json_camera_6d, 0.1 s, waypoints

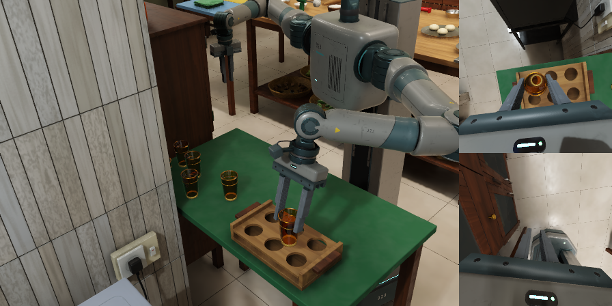R -8 -330 2031, 6 85 52, 90 -27 33, 22. L 145 166 1119, -14 92 37, -64 -37 67, 55. Base. Camera 1648, -7 -85 -52
{"right": {"position": [-0.008, -0.330, 2.031], "rotation": [-0.420, -0.448, 0.789, 0.905, -0.269, 0.329], "gripper": 0.022}, "left": {"position": [0.145, 0.166, 1.119], "rotation": [-0.755, 0.146, -0.640, -0.642, -0.370, 0.672], "gripper": 0.055}, "base": [0.000, 0.000, 0.000]}

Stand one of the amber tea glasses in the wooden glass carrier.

{"right": {"position": [-0.008, -0.329, 2.031], "rotation": [-0.430, -0.444, 0.786, 0.900, -0.273, 0.339], "gripper": 0.022}, "left": {"position": [0.161, 0.198, 1.121], "rotation": [-0.750, 0.151, -0.645, -0.648, -0.366, 0.668], "gripper": 0.053}, "base": [0.000, 0.000, 0.000]}
